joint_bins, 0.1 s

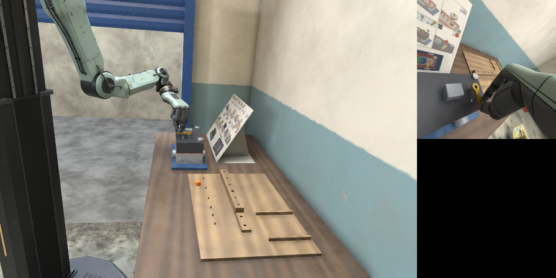R joints -73 16 82 -46 -108 87, 355 387 966, 6 -19 -98, 88 -45 14, 0, tips 20 45 148, 22 66 150, 8 54 76, -13 52 67. Torso joints 839. Base. Camera 748 -782 1343, -20 92 -32, 97 23 7

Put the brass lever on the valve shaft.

128 128 127 128 130 130 0 128 128 128 128 128 128 128 128 128 128 128 128 128 128 128 128
